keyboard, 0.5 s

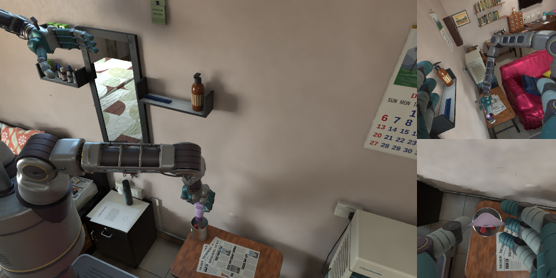R -36 1331 1188, 10 92 37, 97 -1 -23, 66, tips 0 -47 232, 37 39 234, 0 48 235, -37 39 234. L -603 468 1251, 81 25 -52, -58 31 -75, 202, tips 0 120 232, 37 -117 234, 0 -117 234, -37 -117 234. Camera 2143, 1 59 81, 100 -1 0

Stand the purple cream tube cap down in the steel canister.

R> f64 x15 thumb 0 -6 1 index 0 2 0 middle 0 3 0 ring 0 2 0
